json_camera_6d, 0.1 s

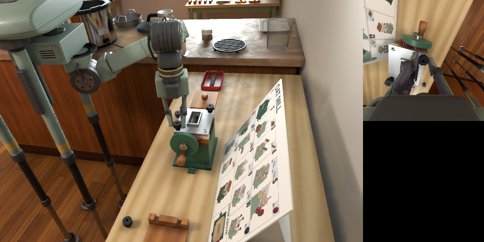R -14 -4 795, 8 80 60, -100 9 3, 23. Base. Camera 645, -9 -80 -60
{"arm": {"position": [-0.014, -0.004, 0.795], "rotation": [0.031, 0.600, -0.799, -0.996, 0.085, 0.026], "gripper": 0.023}, "base": [0.000, 0.000, 0.000]}

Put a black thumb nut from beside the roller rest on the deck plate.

{"arm": {"position": [-0.013, -0.003, 0.795], "rotation": [-0.464, 0.562, -0.685, -0.881, -0.216, 0.420], "gripper": 0.014}, "base": [0.000, 0.000, 0.000]}
